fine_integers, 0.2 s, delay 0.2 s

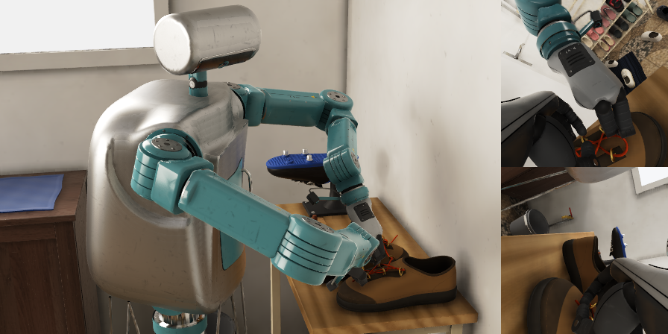R 406 64 70, 35 39 -85, -55 82 15, 0, tips 17 40 107, 19 52 108, 7 45 63. L 429 89 106, 15 18 -97, -54 84 7, 4, tips 17 -33 106, 18 -61 108, 6 -44 74. Base. Camera 469 -1337 817, -20 92 -32, 98 21 -2
40612,6369,6977,-7154,25474,3951,0,1750,3967,10659,1912,5159,10777,675,4484,6273,42940,8857,10645,-8198,28217,1988,418,1729,-3316,10608,1798,-6079,10785,645,-4390,7415,0,0,0

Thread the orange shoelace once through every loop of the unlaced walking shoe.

38828,5527,6839,-5993,27219,1281,24,1843,4587,10292,2021,4611,10408,673,4436,6309,41017,11919,13738,-9228,28781,1314,405,1726,-3336,10605,1816,-6077,10779,639,-4406,7380,-3,2,0
